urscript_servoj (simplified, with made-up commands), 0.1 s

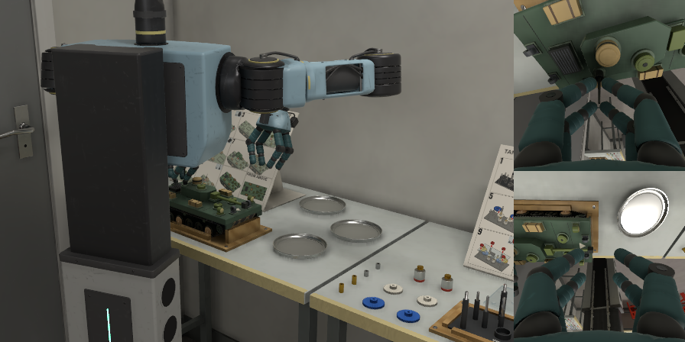R joints 92 49 -99 116 -74 85 -7, 354 -139 980, -30 10 -95, -32 -95 0, 36, tips 18 -26 131, 19 26 131, -19 27 131, -19 -27 131. L joints 78 32 -95 110 -91 96 -46, 343 104 921, -25 18 -95, -58 -82 0, 5, tips 19 10 131, 19 -11 131, -19 -10 131, -19 8 131. Torso joints 738. Base. Camera -1106 -678 1449, 89 34 -30, 36 -93 0
right: servoj([1.6001, 0.8615, -1.7193, 2.0177, -1.2879, 1.4822, -0.1217])
right: rq_move(172)
right: set_thumb([0.018, -0.026, 0.131])
right: set_index([0.019, 0.026, 0.131])
right: set_middle([-0.019, 0.027, 0.131])
right: set_ring([-0.019, -0.027, 0.131])
left: servoj([1.3693, 0.5503, -1.6567, 1.9138, -1.5826, 1.6767, -0.8016])
left: rq_move(244)
left: set_thumb([0.019, 0.010, 0.131])
left: set_index([0.019, -0.011, 0.131])
left: set_middle([-0.019, -0.010, 0.131])
left: set_ring([-0.019, 0.008, 0.131])
set_torso([0.738])
set_base([0.000, 0.000, 0.0000])

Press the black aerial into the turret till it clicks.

right: rq_move(173)
right: set_ring([-0.019, -0.026, 0.131])
left: servoj([1.3671, 0.5470, -1.6585, 1.9103, -1.5852, 1.6745, -0.8017])
left: rq_move(254)
left: set_thumb([0.019, 0.006, 0.131])
left: set_index([0.019, -0.007, 0.131])
left: set_middle([-0.019, -0.006, 0.131])
left: set_ring([-0.019, 0.005, 0.131])
set_base([0.000, 0.000, -0.0001])
